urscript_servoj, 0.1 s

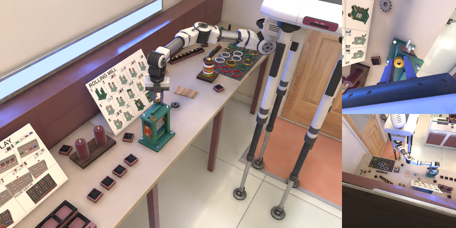R joints -35 102 -95 60 -77 92 150, 514 592 201, -1 0 -100, -82 -57 1, 24. Torso joints 634. Base. Camera -191 1481 1110, 43 -61 -66, -82 -58 0
servoj([-0.6119, 1.7764, -1.6528, 1.0415, -1.3460, 1.6067, 2.6180])
rq_move(199)
set_torso([0.634])
set_base([0.000, 0.000, 0.0000])

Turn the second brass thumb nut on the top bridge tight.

servoj([-0.6156, 1.7762, -1.6526, 1.0311, -1.3360, 1.6113, 2.6676])
rq_move(165)
set_base([0.000, 0.000, 0.0002])
